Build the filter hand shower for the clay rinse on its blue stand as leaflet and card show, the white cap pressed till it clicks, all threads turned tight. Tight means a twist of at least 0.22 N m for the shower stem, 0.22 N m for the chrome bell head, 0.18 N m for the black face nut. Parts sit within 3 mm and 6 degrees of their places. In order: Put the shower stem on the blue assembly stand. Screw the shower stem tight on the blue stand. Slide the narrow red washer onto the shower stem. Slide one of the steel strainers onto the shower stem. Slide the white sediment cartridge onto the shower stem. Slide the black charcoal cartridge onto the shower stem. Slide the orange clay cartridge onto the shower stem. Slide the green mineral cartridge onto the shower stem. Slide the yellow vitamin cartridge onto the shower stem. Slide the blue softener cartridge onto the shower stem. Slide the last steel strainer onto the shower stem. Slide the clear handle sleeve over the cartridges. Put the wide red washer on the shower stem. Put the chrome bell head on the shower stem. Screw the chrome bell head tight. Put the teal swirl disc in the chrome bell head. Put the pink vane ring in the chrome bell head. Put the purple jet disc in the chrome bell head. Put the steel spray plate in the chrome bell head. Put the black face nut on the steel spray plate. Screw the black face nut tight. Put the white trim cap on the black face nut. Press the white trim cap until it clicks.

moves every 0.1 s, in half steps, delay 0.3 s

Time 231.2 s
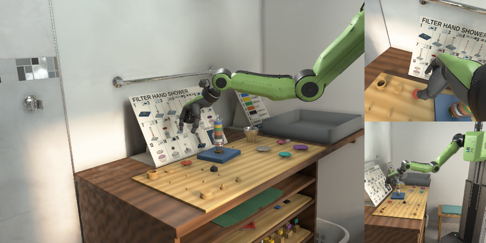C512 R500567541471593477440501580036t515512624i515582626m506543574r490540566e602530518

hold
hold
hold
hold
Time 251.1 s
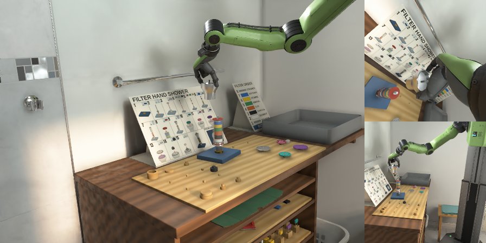C512 R523529564532591525437500578041t515508625i515584626m506545563r490543556e597491536

hold
hold
R501498498500502500500
R508496502500508500500
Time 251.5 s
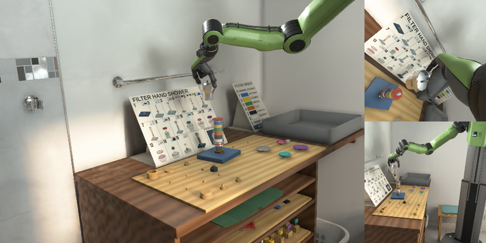C512 R521529561531591526436500577041t516508625i515584626m506545563r490543556e596491536

R517494506500516500500
R532506511500528500500
R546522516500538500500
R551536518500544500500
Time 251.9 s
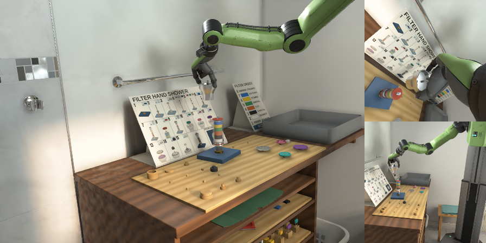C512 R521529561531591526437500577041t516508625i515584626m506545563r490543556e596490536

R548540517500546500500
R540538513501542498500
R532532511501536498500
R523526507500526500500
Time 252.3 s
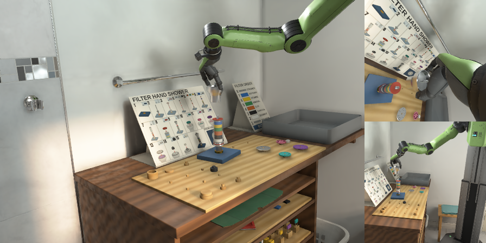C512 R530533564537592517459500591041t516508625i515584626m506545563r490543556e597491536

R516520503500516500500
R508510502
R504502502500502500500t500521498
hold
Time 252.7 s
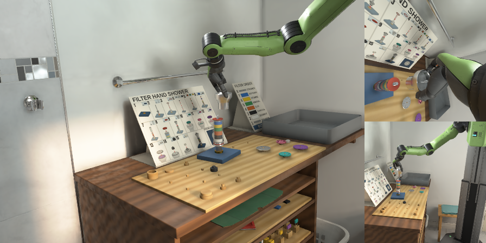C512 R537540566540591507484500599041t516508625i515584626m506545563r490543556e596492535

hold
hold
hold
hold
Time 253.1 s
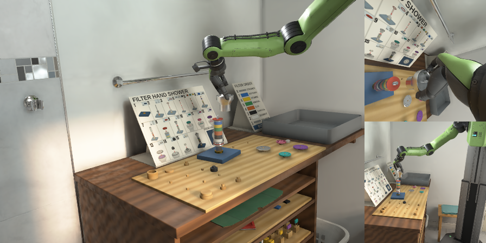C512 R538542567540591505487500599041t516508625i515584626m506545563r490543556e596492534

R487500485500468500500
R473500469500436500500
R466502461500426500500
R466502461500434500500
R474506472500454500500
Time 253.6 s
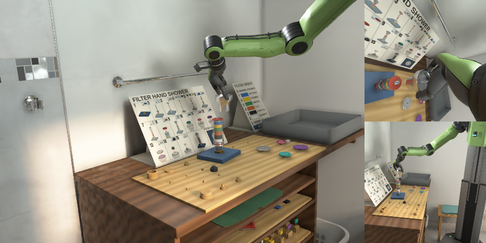C512 R536542565539591511473500596041t516508625i515584626m506545563r490543556e598492535

R484510483500474500500
R492512494499488502500
R497512496499492502500
R501510498500494500500
